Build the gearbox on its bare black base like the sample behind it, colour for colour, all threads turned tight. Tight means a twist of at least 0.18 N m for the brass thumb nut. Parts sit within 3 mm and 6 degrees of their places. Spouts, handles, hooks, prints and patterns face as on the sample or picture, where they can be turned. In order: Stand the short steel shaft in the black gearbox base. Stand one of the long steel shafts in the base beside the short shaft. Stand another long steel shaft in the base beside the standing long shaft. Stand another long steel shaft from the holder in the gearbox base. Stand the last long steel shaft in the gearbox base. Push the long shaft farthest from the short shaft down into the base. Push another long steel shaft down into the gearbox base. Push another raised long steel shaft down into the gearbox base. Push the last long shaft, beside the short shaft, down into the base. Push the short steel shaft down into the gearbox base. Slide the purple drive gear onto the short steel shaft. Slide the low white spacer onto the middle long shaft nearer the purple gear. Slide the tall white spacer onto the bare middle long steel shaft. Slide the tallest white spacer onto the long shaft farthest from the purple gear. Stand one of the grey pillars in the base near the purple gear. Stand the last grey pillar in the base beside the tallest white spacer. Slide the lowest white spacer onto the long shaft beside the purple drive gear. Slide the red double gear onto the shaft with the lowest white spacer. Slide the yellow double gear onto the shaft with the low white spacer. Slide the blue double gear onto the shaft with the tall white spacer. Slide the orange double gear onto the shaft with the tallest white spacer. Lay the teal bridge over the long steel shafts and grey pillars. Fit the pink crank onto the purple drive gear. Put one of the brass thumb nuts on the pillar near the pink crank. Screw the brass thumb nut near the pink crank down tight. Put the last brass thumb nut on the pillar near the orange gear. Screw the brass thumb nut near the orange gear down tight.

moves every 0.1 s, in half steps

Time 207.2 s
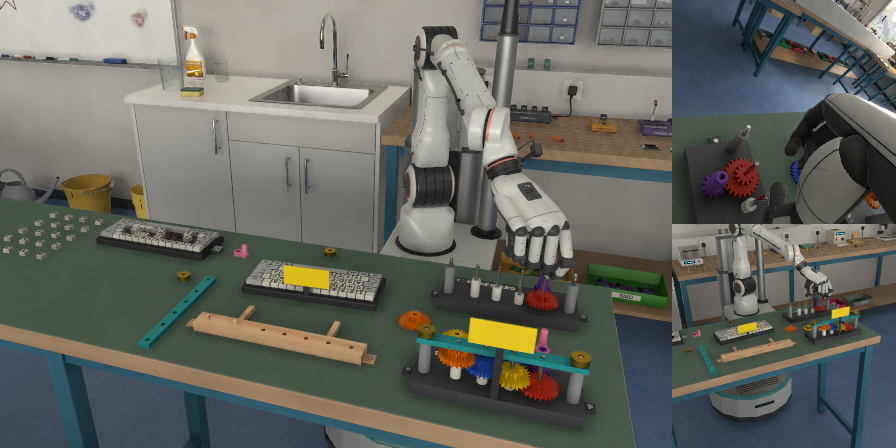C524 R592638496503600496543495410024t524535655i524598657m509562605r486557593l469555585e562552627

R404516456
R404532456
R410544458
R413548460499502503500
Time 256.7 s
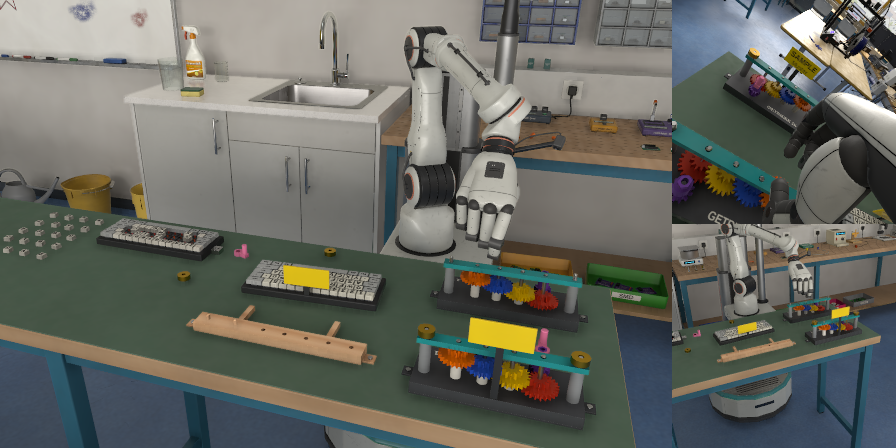C524 R576633508500600496465496406018t524539654i524594657m509562605r486557594l469556584e558554644

R394496526502504504500
R390508525502506504500
R395514527501506506500
R396516529501506506500
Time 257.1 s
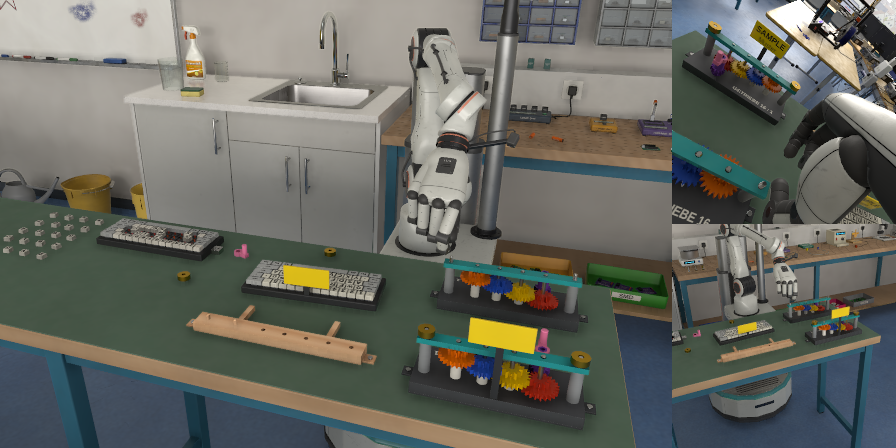C524 R552634514498600497462496407018t524539654i524594657m509562605r486557594l469556584e563556651

R397518531501506506500
R397518531502506504500
R396520534502506504500
R399518534501506506500
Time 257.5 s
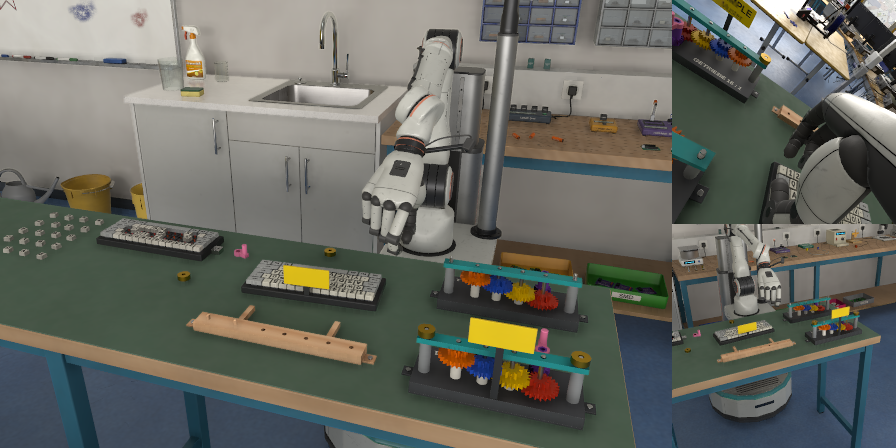C524 R530637520497600498459497409018t524539654i524594657m509562605r486557594l469556584e571556652

R399520539501506506500
R401518540503506505500
R401518543503506505500
R402518542501506506500
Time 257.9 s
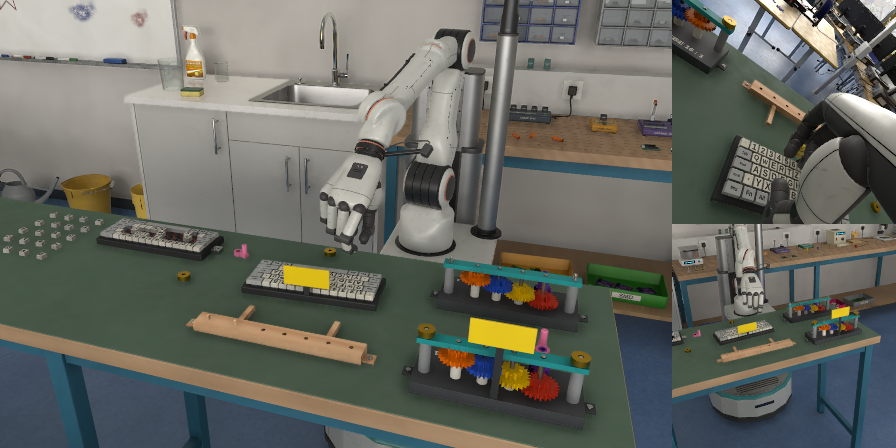C524 R508641529494600499455496411018t524539654i524594657m509562605r486557594l469556584e577556647

R405518543501506506500
R404520545503506505500
R405520547503506505500
R408518548503506505500
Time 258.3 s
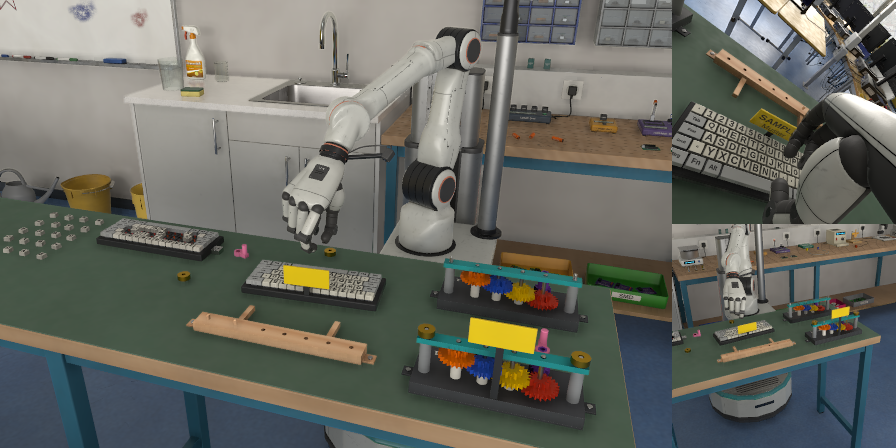C524 R487646538492600499452496412018t524539654i524594657m509562605r486557594l469556584e577554638

R409518550503506505500
R409520551503506505500
R412518552503506505500
R411518555502506504500
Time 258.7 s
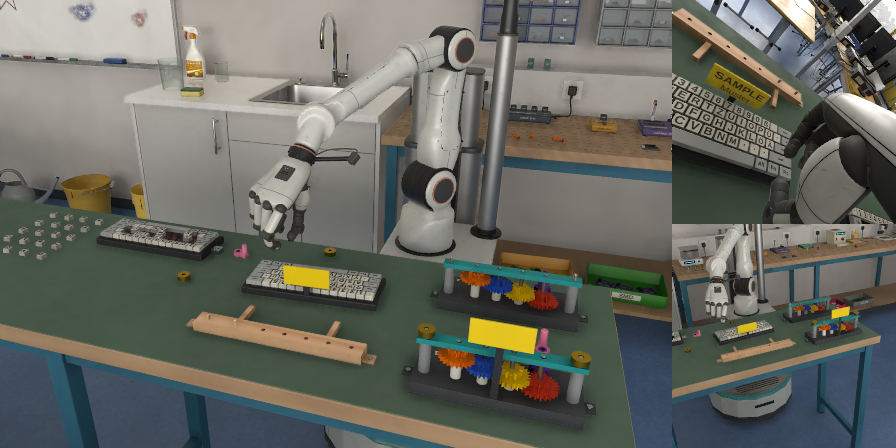C524 R467649549490599501449495414018t524539654i524594657m509562605r486557594l469556584e571552630

R412518557502506504500
R413520559503506505500
R418520556
R426524554504504503500
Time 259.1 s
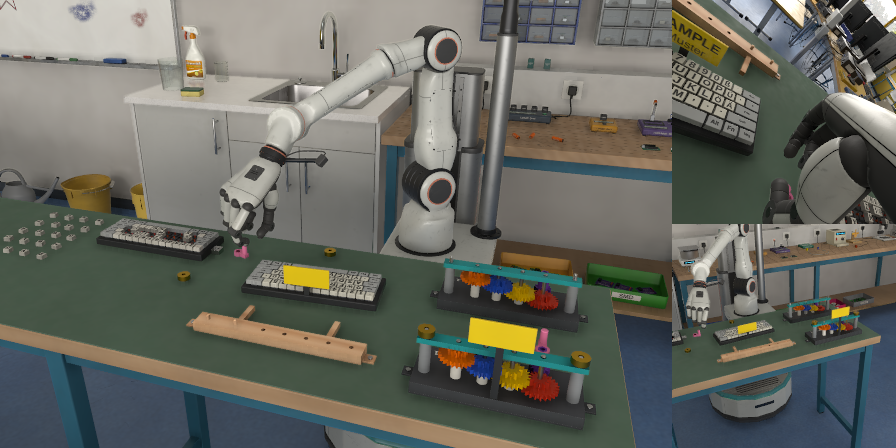C524 R448654562488599502446495416018t524539654i524594657m509562605r486557594l469556584e560552624

R443528542504506503500
R464534527
R484528512
R496512504
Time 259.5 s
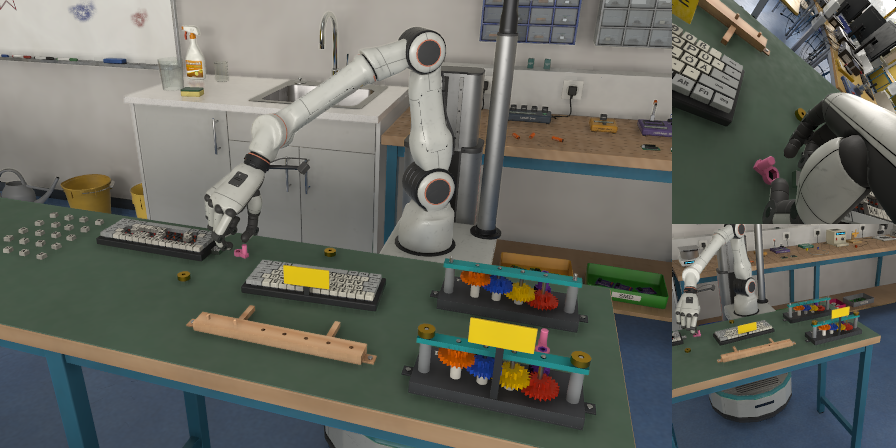C524 R439660569488599503444496417018t524539654i524594657m509562605r486557594l469556584e552553622

hold
hold
R502500499501500502500
R502500499
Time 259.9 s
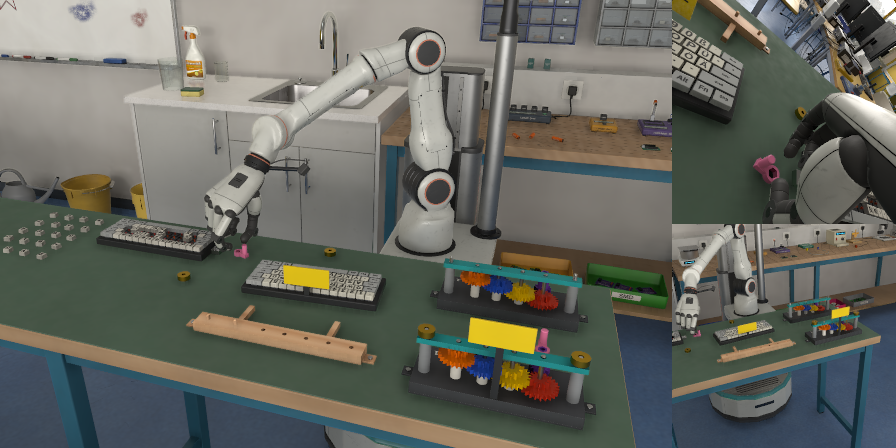C524 R439661569487599504444496417018t524539654i524594657m509562605r486557594l469556584e552553622

hold
R503510501500504500500
R504532500500512500500
R504536500500512500500
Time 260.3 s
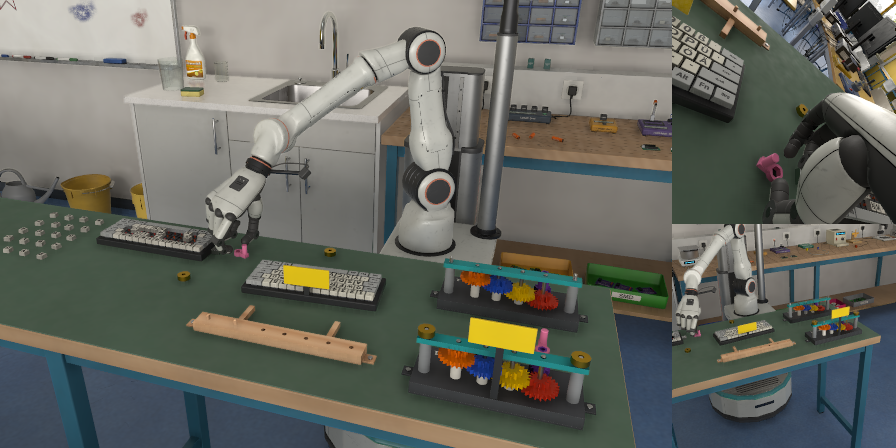C524 R439664569487599504441496420018t524539654i524594657m509562605r486557594l469556584e551553622

R503520501
R501502502499502503500
hold
R503500501500500500500t500500501i500499500
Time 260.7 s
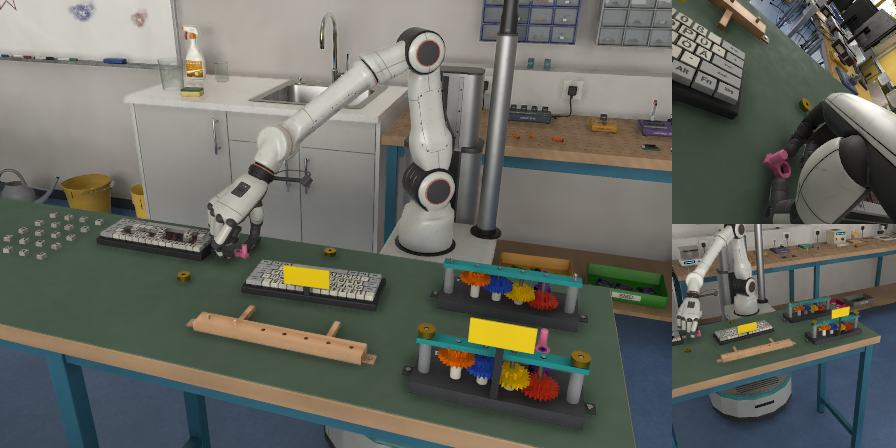C524 R439666569486599504438495422017t524539654i524594656m509562605r486557594l469556584e551553622

hold
hold
R499500498t500504501i500495500
R497500499
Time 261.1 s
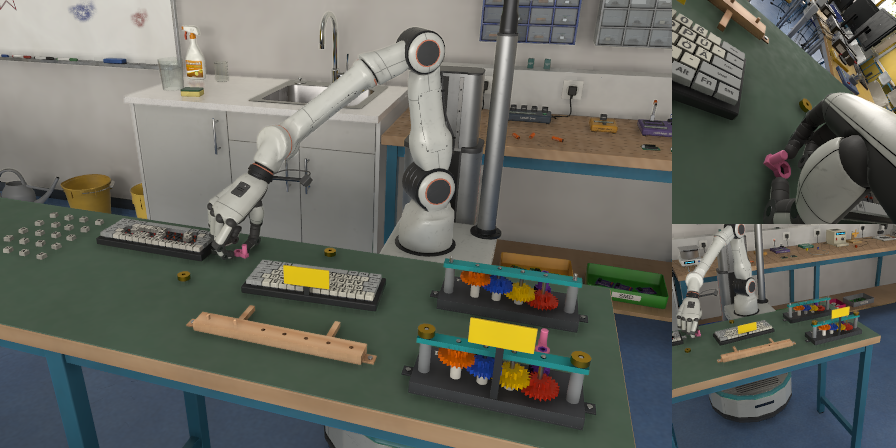C524 R439666569487599504438495421013t524542655i524591657m509562605r486557594l469556584e551553622

Ri501495500
Ri501495500
Rt500502500i500495500
Rt500502500i500495500
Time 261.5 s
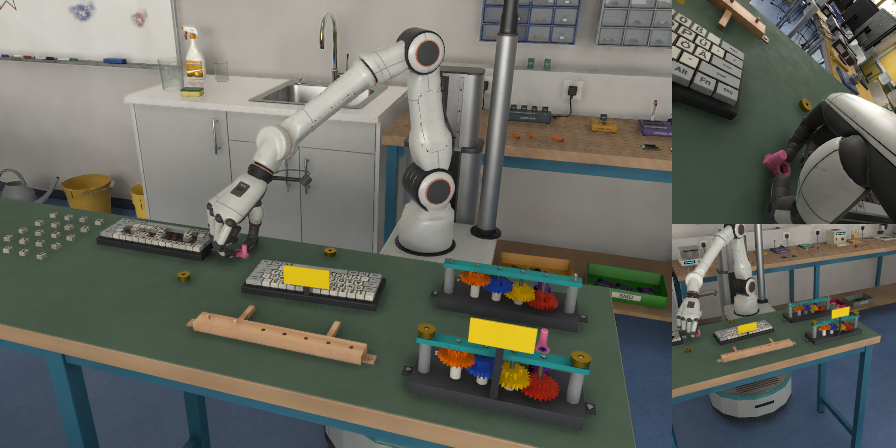C524 R439666569487599504438495421008t524544655i525586657m509562605r486557594l469556584e551553622

R500500500t500503500i500495500
Rt500501499i500498499
Rt501505497i501495497m500500497r500501497l501500498
Rt502510496i502491495m500499495r500500496l501501496
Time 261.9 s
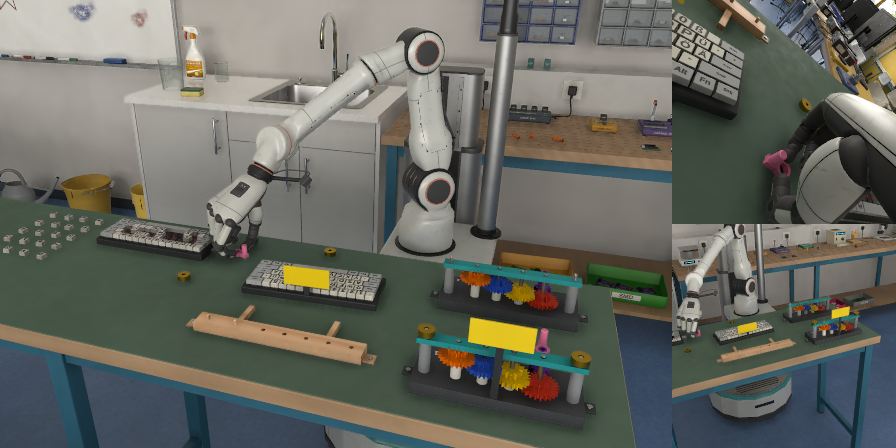C524 R439666569487599504438495421006t524546654i525584656m509562603r486558592l470556583e551553622

R502498499t501511496i502490495r500500496
Rt501511496i502489495m500500495r500500496l501501496
R500496500t501511496m500500495r500500496l501501497
R501490502m500500496r500501496l501501497
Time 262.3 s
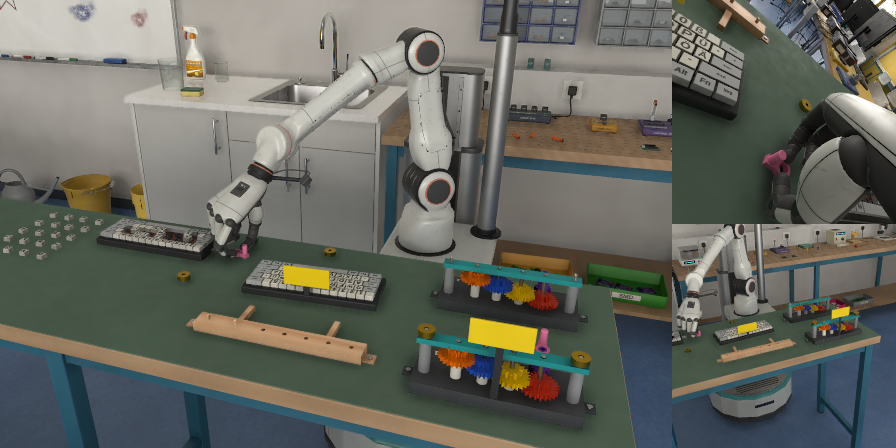C524 R439666569487599504438495421004t524546654i526583656m509561596r486557587l470557578e551553622

R503478501i502489495m500500496r500501496l500501497
R509462496500498500500m500500496r500501496l500501497
R519450488500494500500
R539444476500486500500m500501497r499501497l500501497
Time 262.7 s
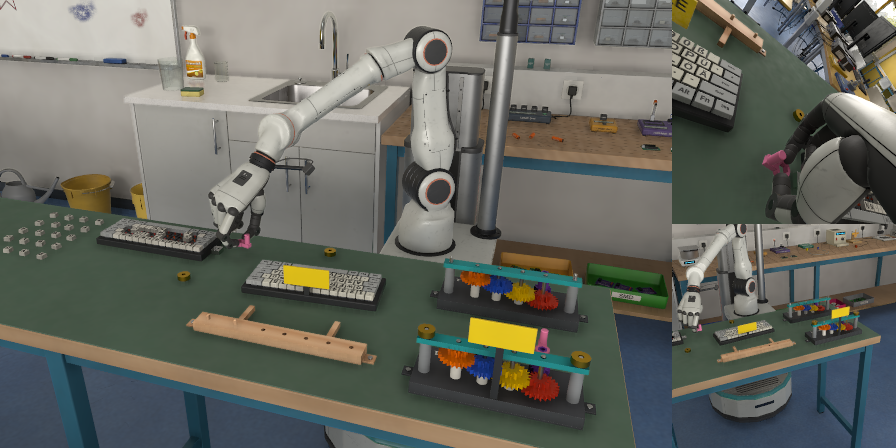C524 R442657567486599504441495419004t524546654i526583656m509561592r486558583l470558574e556552623

R562444463500478500500
R578454455500472500500m500502498r500502498
R589466449499468498500
R595476449501468497500m500502499r500502498
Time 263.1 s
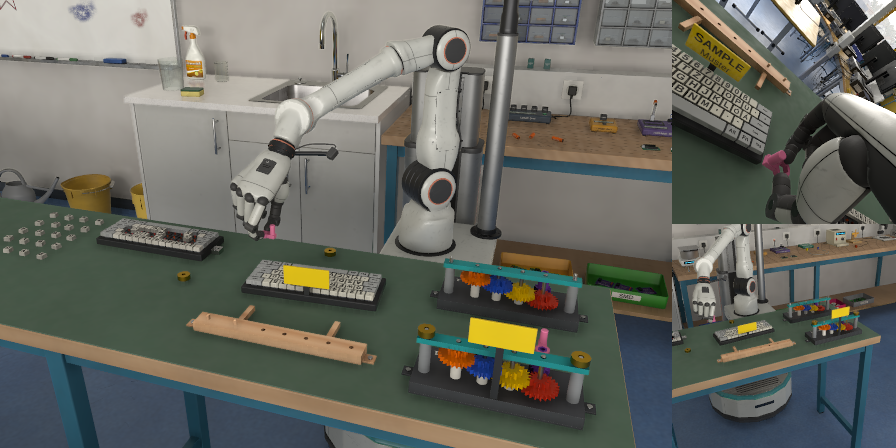C524 R459648557484599501459495409006t524546654i526583656m509563590r486560580l469559572e567552627

R598482449501468497500
R597486452499466498500
R595488453498466496500
R597488452498466496500
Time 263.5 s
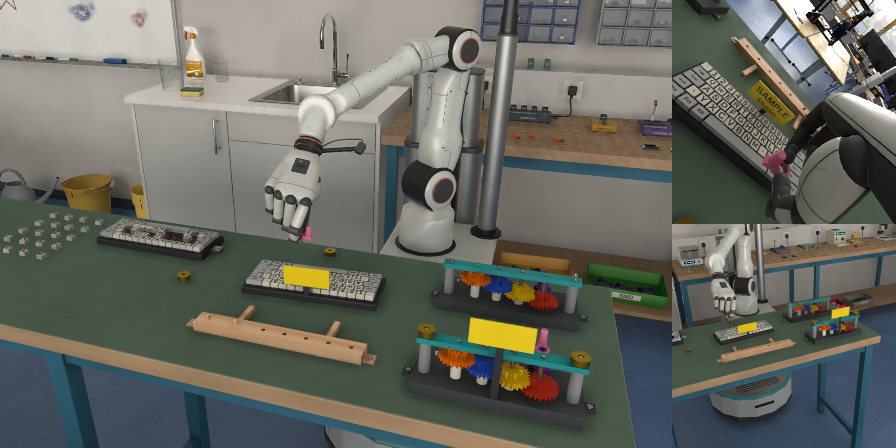C524 R478645548484599498480495402006t524546654i526583656m509564589r486561579l469559572e575553633

R599488453498466496500
R599486457500466496500
R599486457500466496500
R600488459498466496500
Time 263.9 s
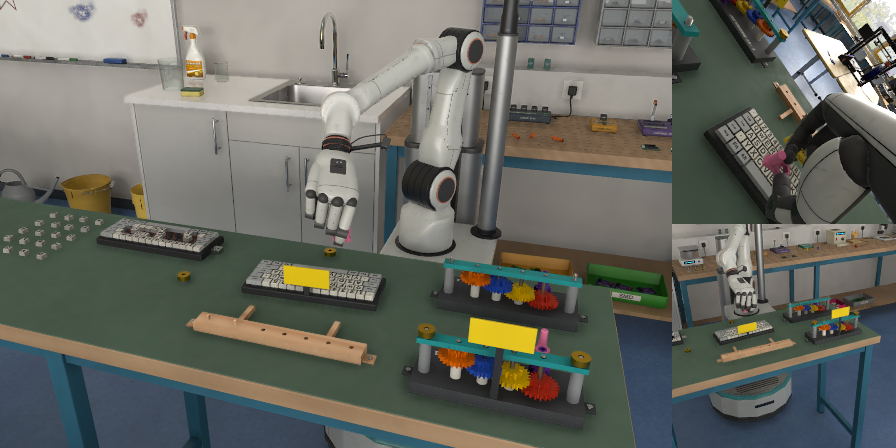C524 R502642537485599495508496400006t524546654i526583656m509564589r486561579l469559572e579554639

R601488461498466496500
R604486462498466496500
R602486463498466496500
R603488465498466496500
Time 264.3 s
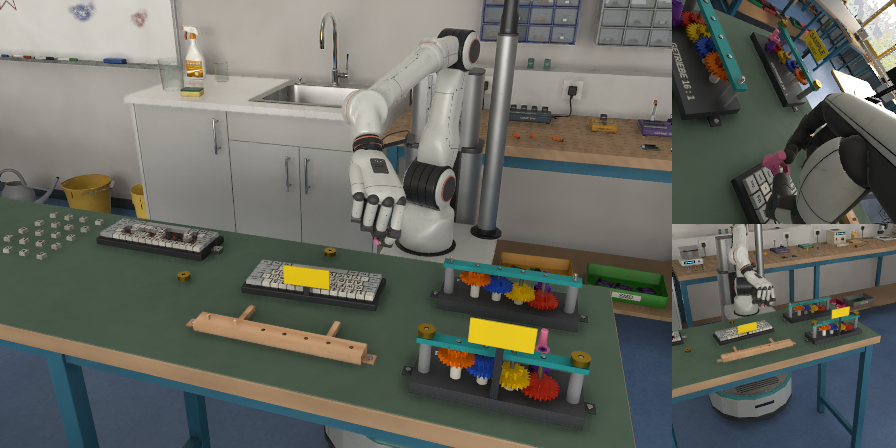C524 R524639529487599491533496406006t524546654i526583656m509564589r486561579l469559572e578555645

R601488466498466496500
R605486468500466496500
R605486468500466496500
R606486470498466496500
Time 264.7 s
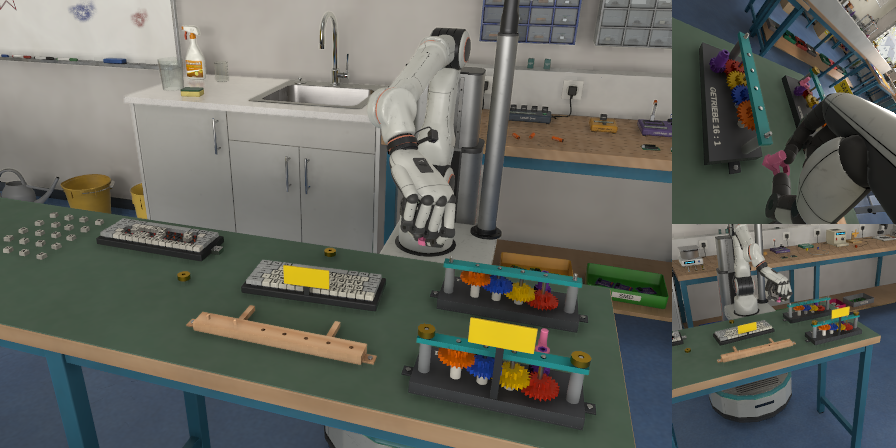C524 R547636522490599489555497417006t524546654i526583656m509564589r486561579l469559572e573555647

R605486473498466496500
R606486475498466496500
R607488476500466496500
R609488477500466496500
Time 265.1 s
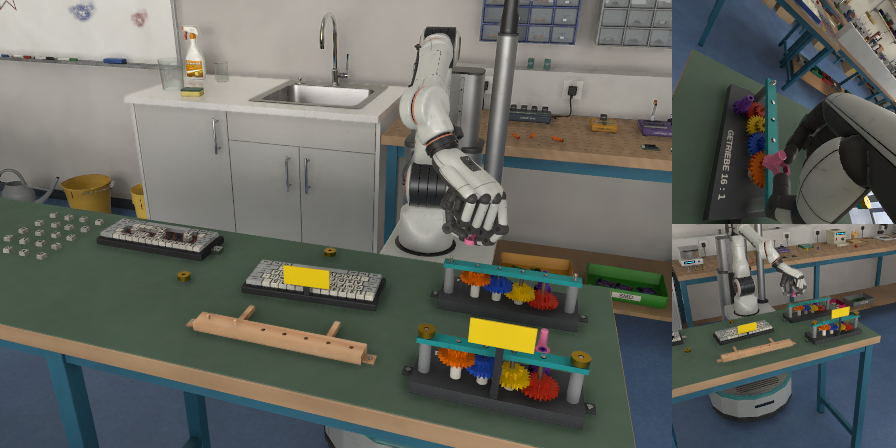C524 R570633516493599488574497433006t524546654i526583656m509564589r486561579l469559572e567554644

R609486477498466496500
R610488479498466496500
R607496483500468496500
R601510483500470496500
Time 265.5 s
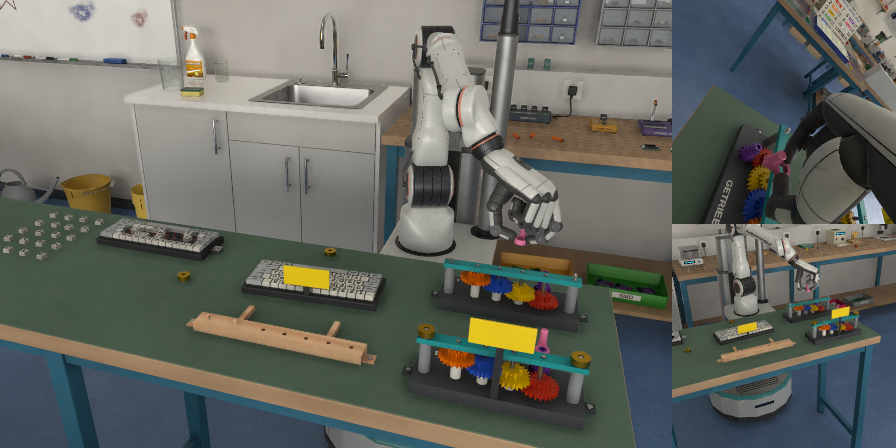C524 R594631512496599487588497453006t524546654i526583656m509564589r486561579l469559572e562552635

R587524486497474495500
R558536491497482495500
R530540497498490496500
R509526500
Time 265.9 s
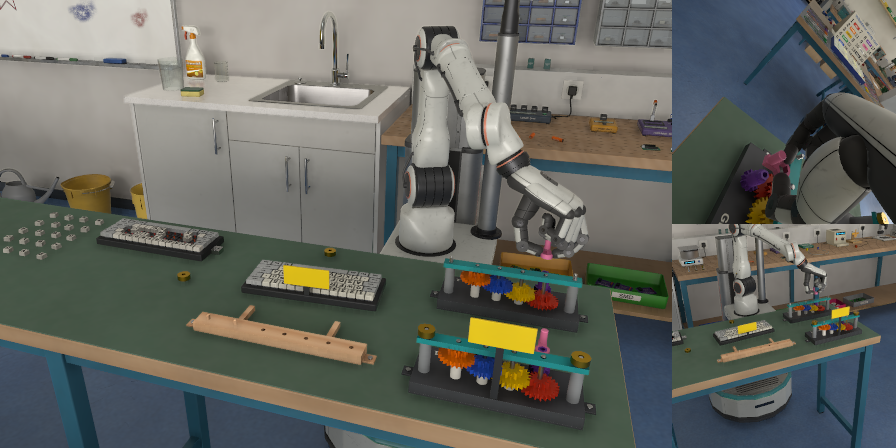C524 R606639510498599486593496464006t524546654i526583656m509564589r486561579l469559572e562552627

hold
R498498501
hold
R500502500
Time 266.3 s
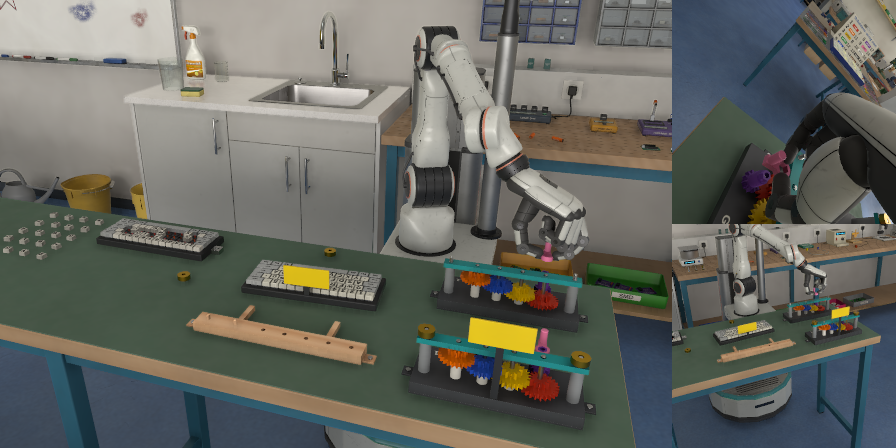C524 R606639510499599485593495464006t524546654i526583656m509564589r486561579l469559572e562552627

R500514500502500499500
R500526500504500498500
R497528499504500498500
R498522501t502512495
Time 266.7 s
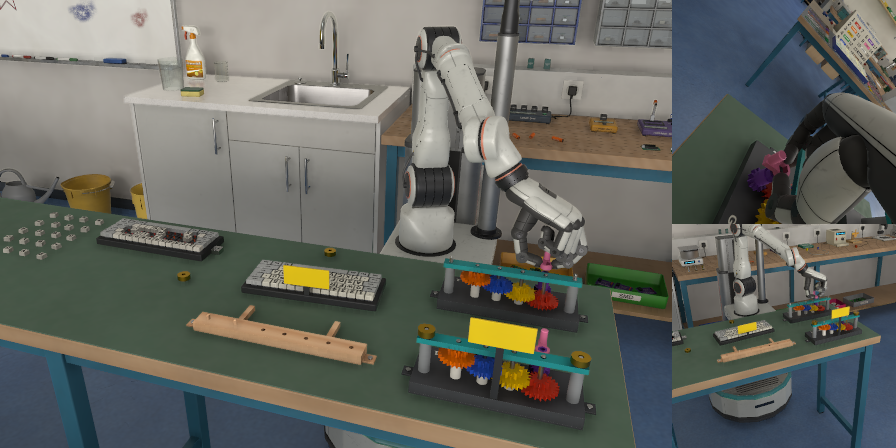C524 R606645510500599488593496464006t524546654i526583656m509564589r486561579l469559572e563552624

R498512501
hold
hold
hold
R499502503500498500500
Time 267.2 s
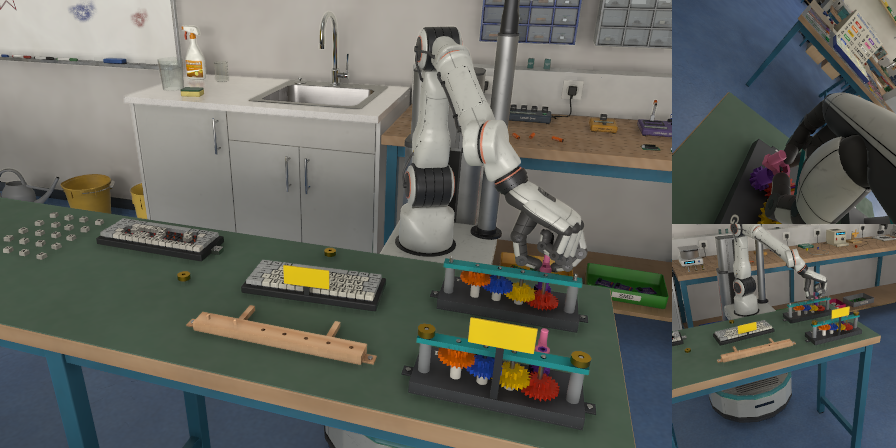C524 R606646510500599488593495464006t525546654i526583656m509564589r486561579l469559572e563552624

R498508501500496500500
R497506499
R496502497
R499498498
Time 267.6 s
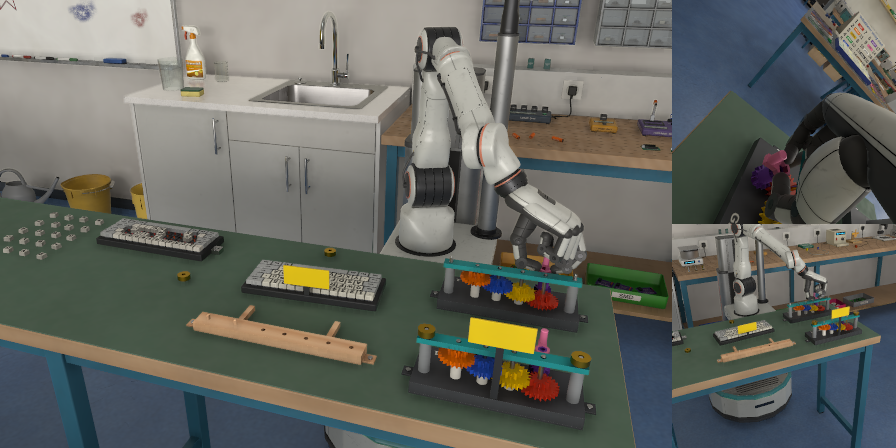C524 R606647510500599488594495466006t525546654i526583656m509564589r486561579l469559572e563552622

R503498501
R504500503
R503500505
R499500507
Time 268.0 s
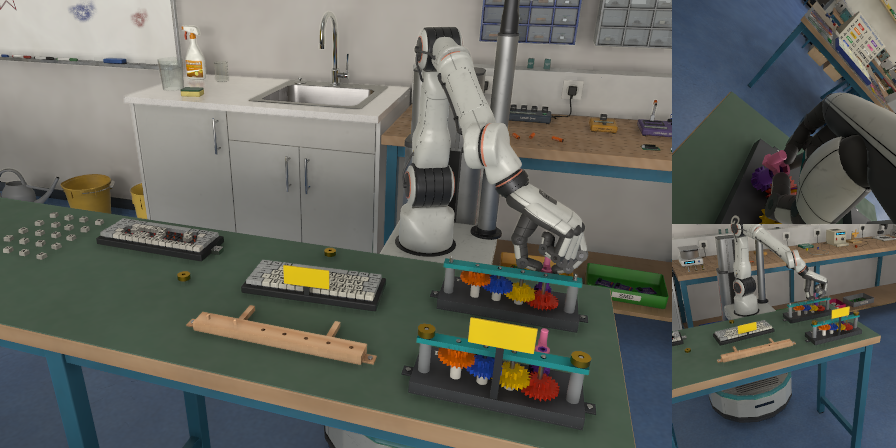C524 R606647510500599488594495466006t525546654i526583656m509564589r486561579l469559572e563552623

R497498508
R496498504
R494498501
R493498499
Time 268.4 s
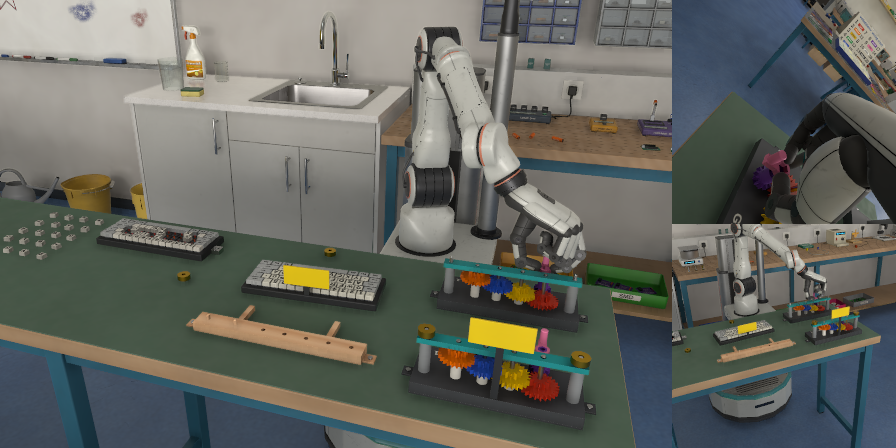C524 R606647510500599488594495466006t525546654i526583656m509564589r486561579l469559572e563552623

R495500498
R499500498
R502502499
R503504501
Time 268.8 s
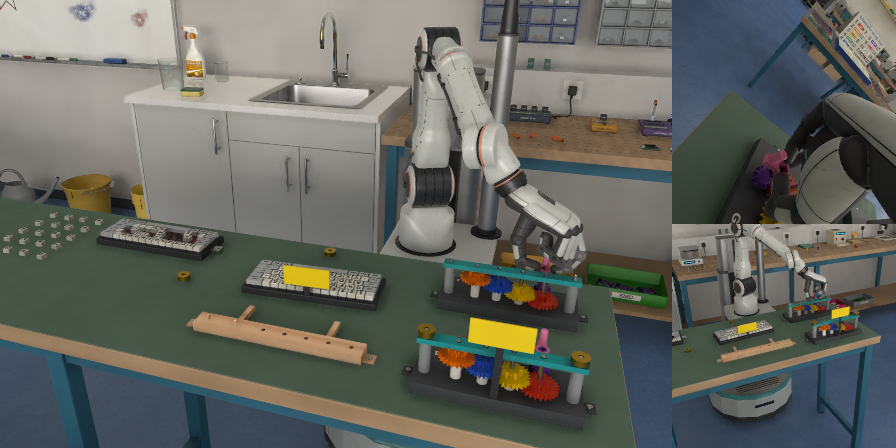C524 R606647510500599488594495466006t525546654i526583656m509564589r486561579l469559572e563552623

R501506502
hold
hold
R498500501
R498494501
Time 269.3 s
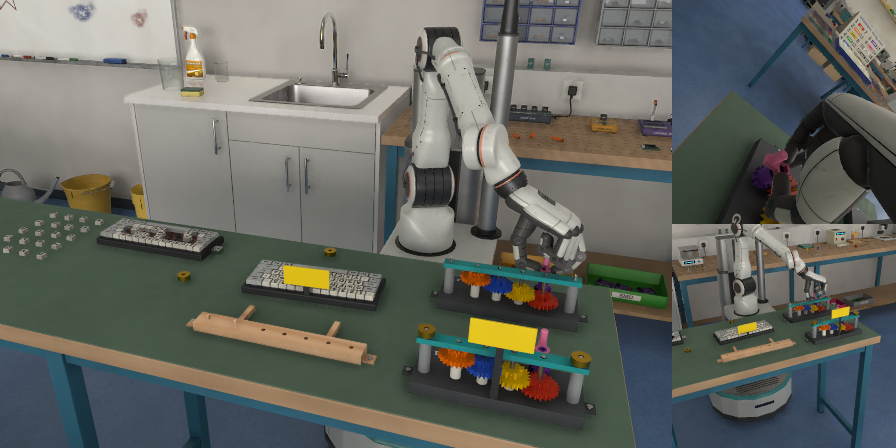C524 R606647510500599488594495466006t525546654i526583656m509564589r486561579l469559572e563552623

R498490501
R499488503
R499492503
R500496500
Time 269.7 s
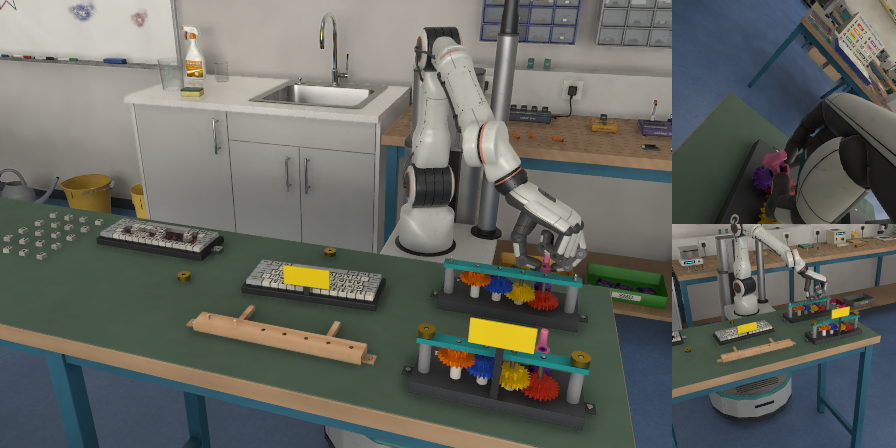C524 R606646510500599488594495466006t525546654i526583656m509564589r486561579l469559572e563552623

hold
R498498501
R499500503
R499508503500504500500
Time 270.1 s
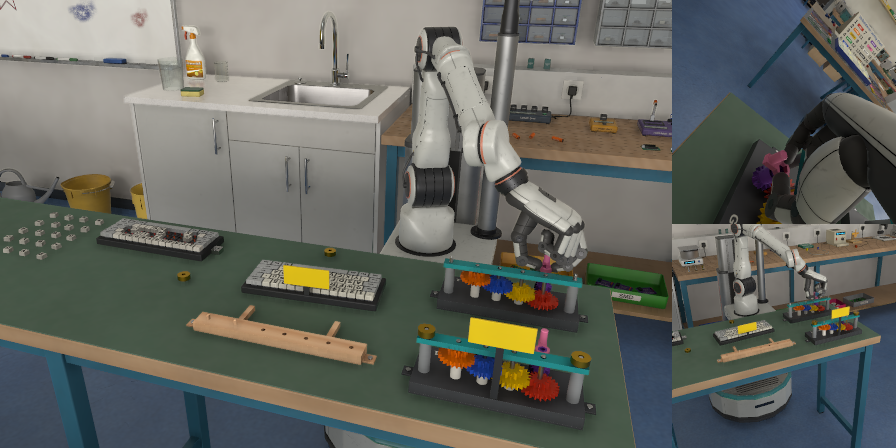C524 R606646510500599488594495466006t525546654i526583656m509564589r486561579l469559572e563552623

R496516502500508500500
R496512502499508498500
hold
R499504503500500500500
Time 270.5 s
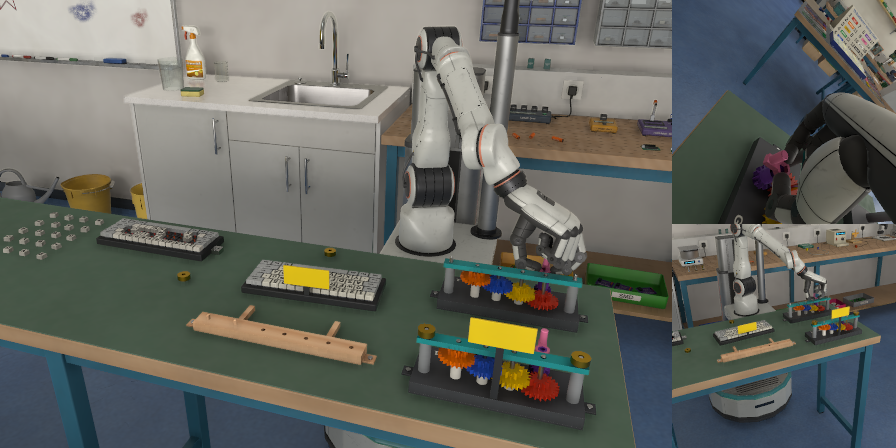C524 R606648510500599488592495461006t524547654i526583656m509564589r486561579l469559572e563552624

hold
Rt501509497i501491496
R499500503t500503499i500497499
R500496500t500499500i500501500
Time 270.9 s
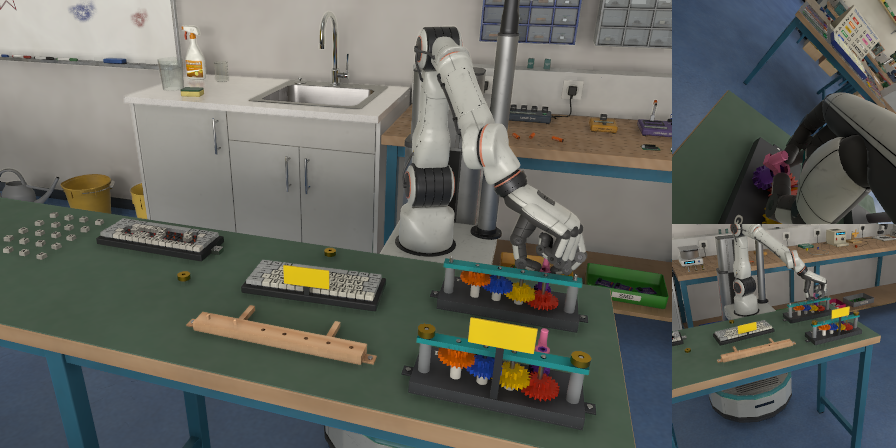C524 R606647510500599488592495462007t524546654i525583657m509564589r486561579l469559572e563552624

R500494500t500499500
R498492501502500499500t500498500i500502500
R496486500507498496500t500498500i500502500
R492482497514498493500t500496500i500504500
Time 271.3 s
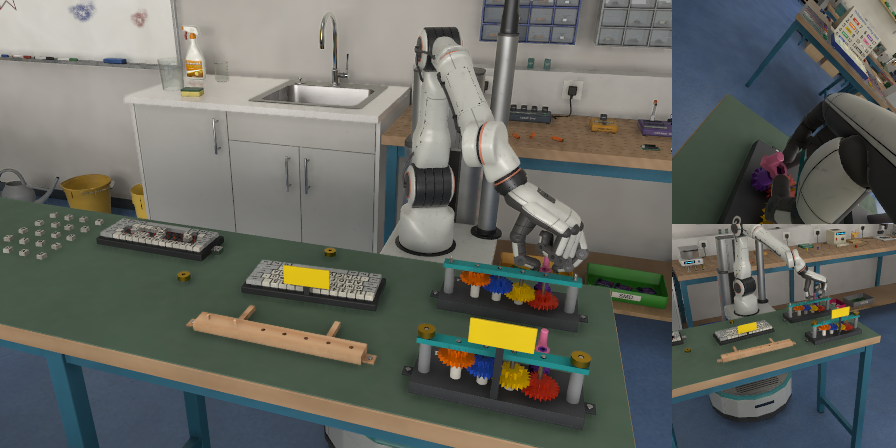C524 R606645510502600491592495462011t524543654i525586657m509564589r486561579l469559572e563552623

R492488497t500498500i499505500m500498505r500499502l500499502
Rm500499508r500497509l501497508
Rt500501500m500500508r500499507l500499506
Rm499500508r500499504l500499503
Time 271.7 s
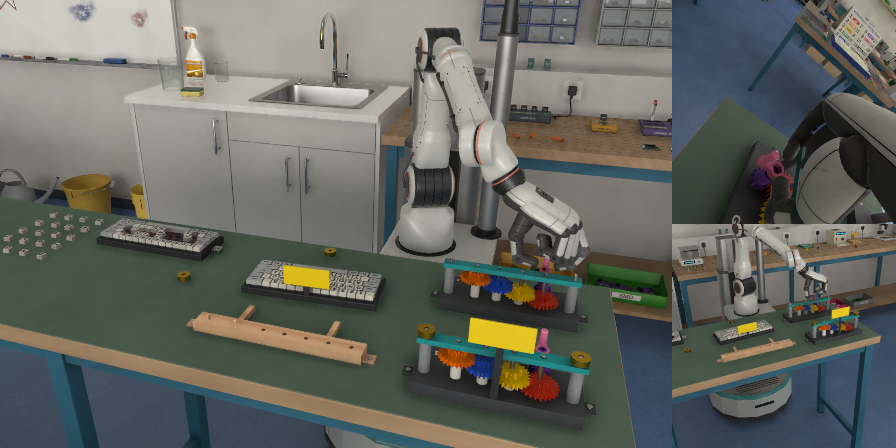C524 R605645510503600495592495462014t524542654i524591657m509563598r486559587l469557579e563552620

Rt500505500i500497500m499499509r500499507l501499506
Rt500505500i500495500l501498506
Ri500495500
R498498501502500499500t500502500i501494499m500500501
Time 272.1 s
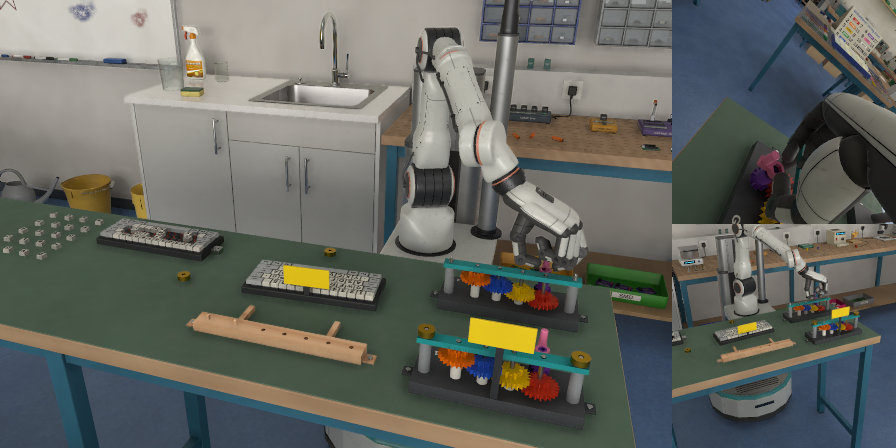C524 R605645510503600495592495462006t524547654i525587657m509562605r486558593l470555584e563552620

Rt500502500i501494499
Rt500502500i501494500
Rt500503500i500495500
Rt500503500i500495500
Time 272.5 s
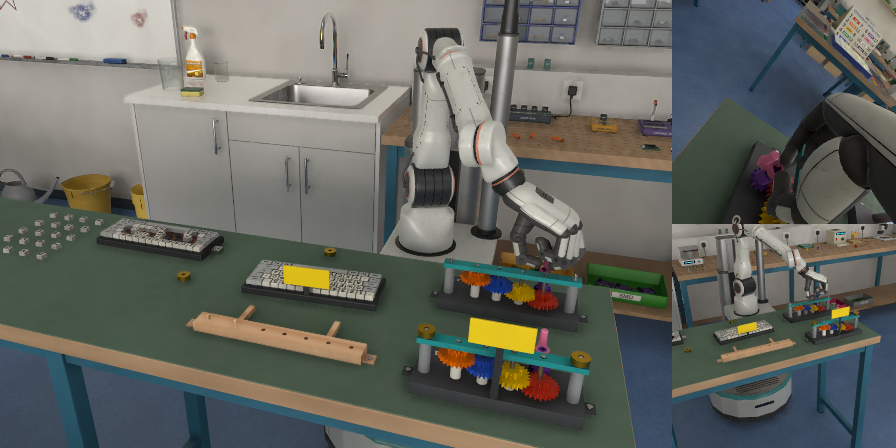C524 R605644510504600496592495462000t524550655i526580657m509562605r486558593l470555584e563552620

Rt500504500i500495500
Rt500504500i501495500
Rt500504500i501495500
Rt500504500
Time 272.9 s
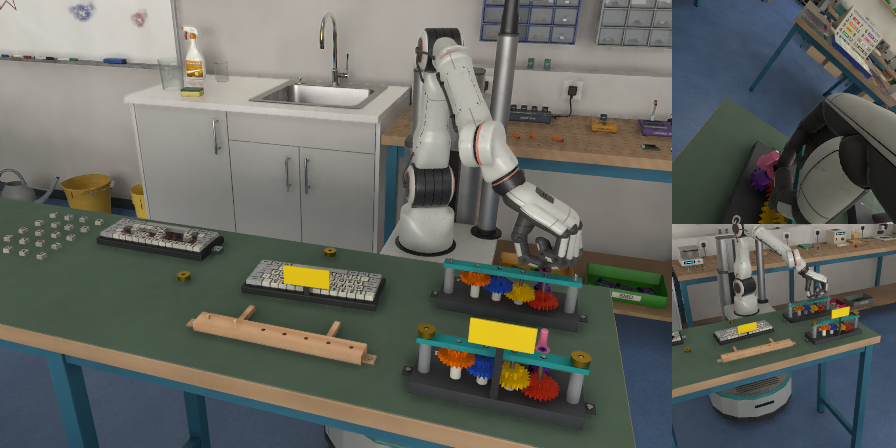C524 R605644510504600496592495462000t524554655i527575657m509562605r486558593l470555584e563552620

Rt500504500
Rt500504500
Rt500501499i500497498
Rt500502499m500500497r500500497l501501497
Rm500500495r500500496l501501496
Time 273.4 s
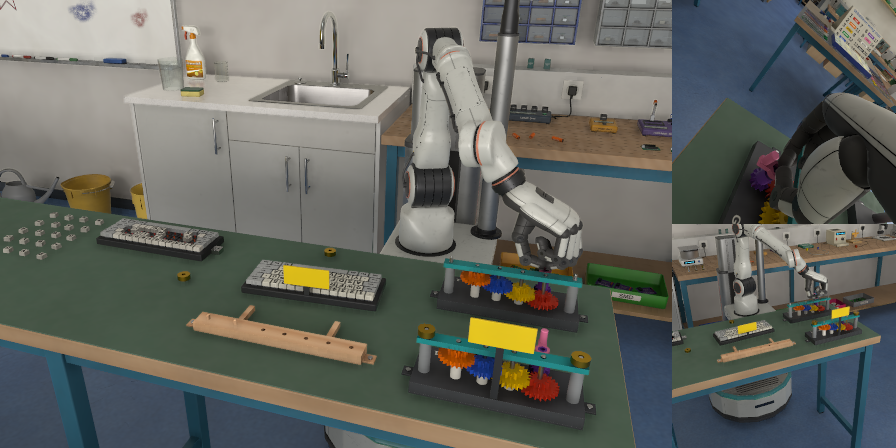C524 R605644510504600496592495462000t524556655i527574657m509562603r486558592l470556583e563552620

Rt501502499r500500496
Rm500500496r499501496l500501497
R499500503m500500496
R499506503r500501498
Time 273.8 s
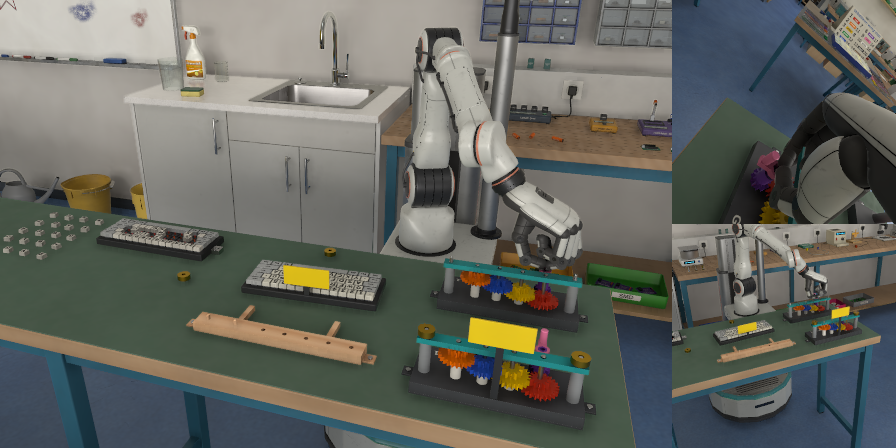C524 R605645510504600495592495462000t524556655i527574657m509562598r486558587l470557579e563552620

R501514502498498501500i501498499r500500499l501500499
R500518500t500501499r500500499
R498524501t501504498i501496498
R498528501t501510496i501491495
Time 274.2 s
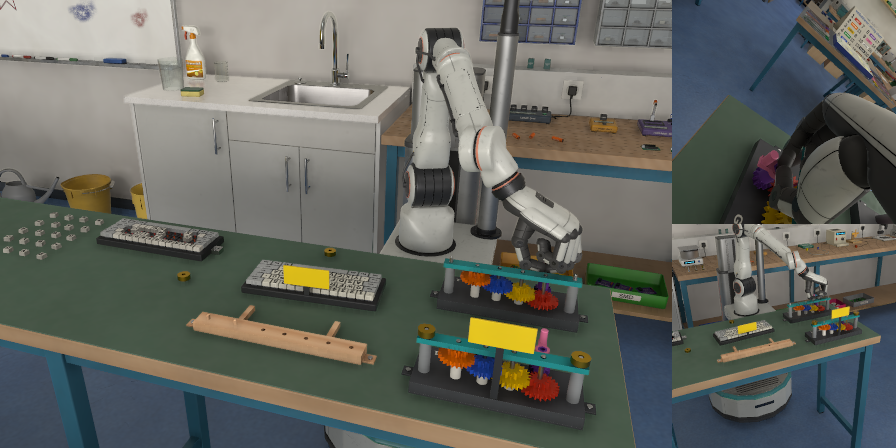C524 R605647510504600495593495463000t524557653i527573655m509562597r486558586l470557578e563552619

R497528504t502515494i502487493m500501497r500501497l500501498
R497534504t502514494m500500496r500501496l500501497
R497540504501500502500m500500496r500501496l500501497
R497540504m500501496r499501497l500501497
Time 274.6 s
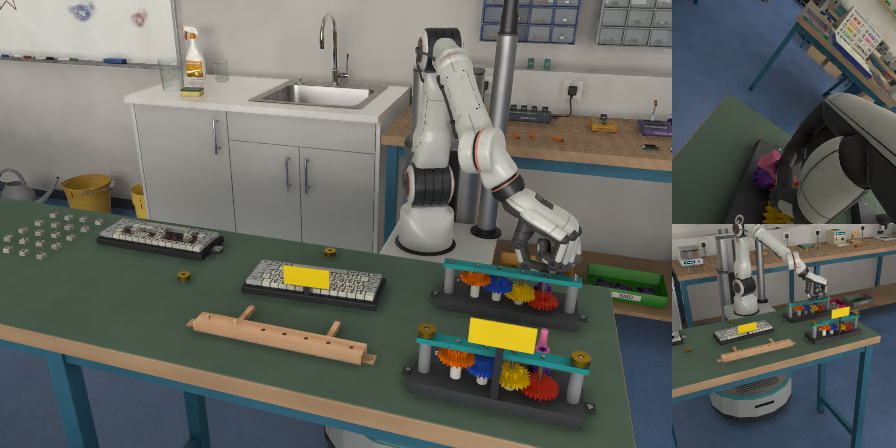C524 R605648510504600494592495462000t524557652i527572653m509562593r486559582l469558575e563552618

Rm500501497r499501497
Rm500501497r500502498l500501498
Rr500502498
R497536504
R497514504
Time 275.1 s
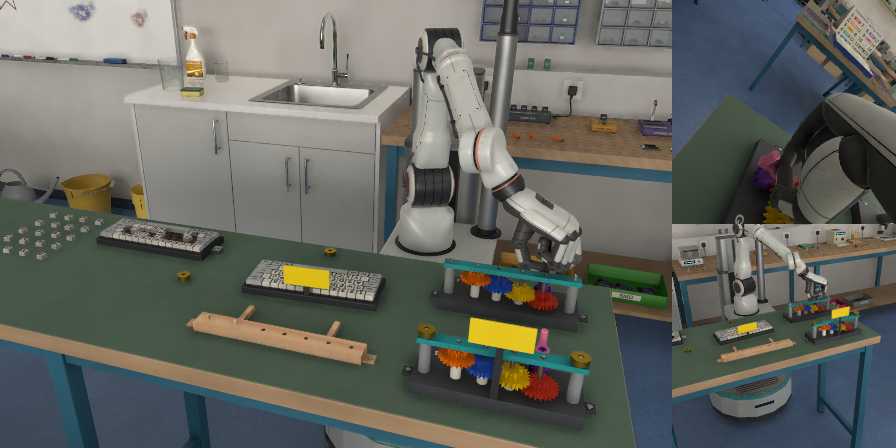C524 R605648510503600495592495462000t524557652i527572653m509564589r486561580l469560572e563552618

R497486504
R499452503
R498424501
R499422503
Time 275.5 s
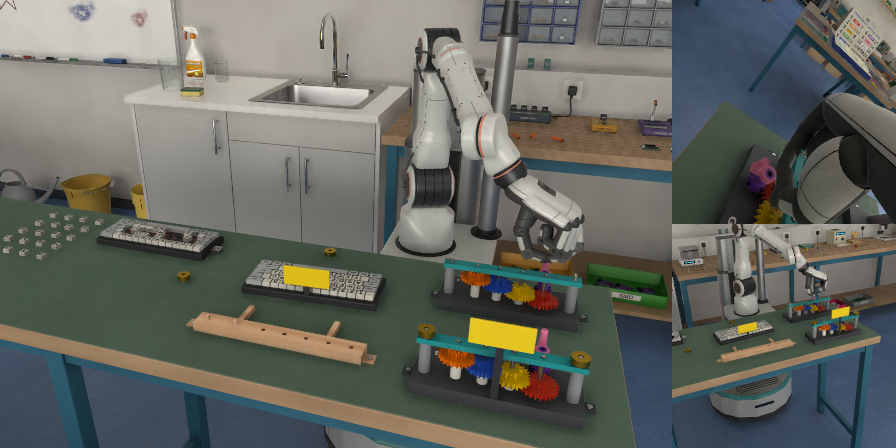C524 R605639510503600495593495463000t524557654i527572655m509563589r486561579l469560572e563552622

R499444503
R498474501
hold
hold
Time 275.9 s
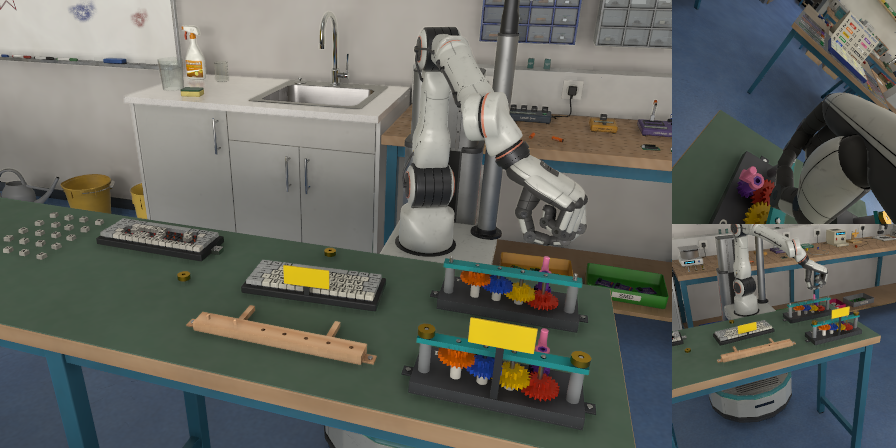C524 R605632510503600495593495463000t524557654i527572655m509563589r486561579l469560572e563552623

Rt502510495i502491495m500501498r500501498l500501498
R498504501t501505497i501496497m500501496r500501497l500501497
R498524501t501500499i500501500r500501497
R500528500t501499500i500501501m500500501r500500501l501499501
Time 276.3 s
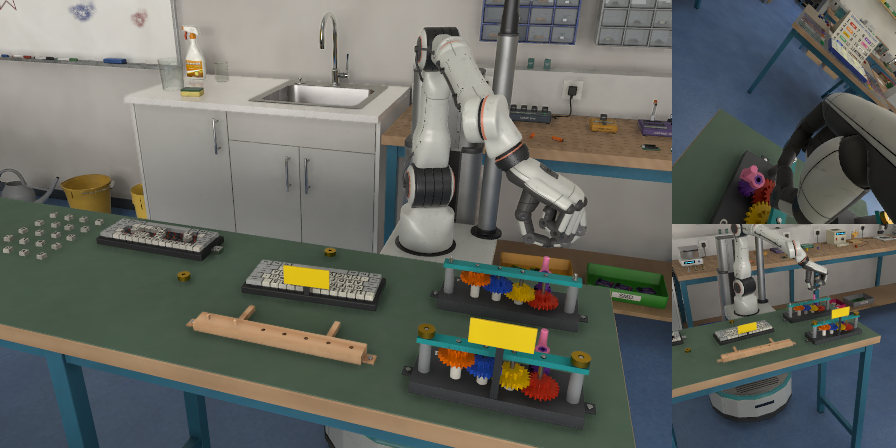C524 R605634510503600495593495463000t524557654i527573656m509565585r486562577l468561570e563552622

R500494500i500501500m500499506r500498504l501498504
R498460501m500498508r500498506l501498506
R499466503m500499507r500498505l501498505
Rt501504498i501496498m500499505r500499504l501499504
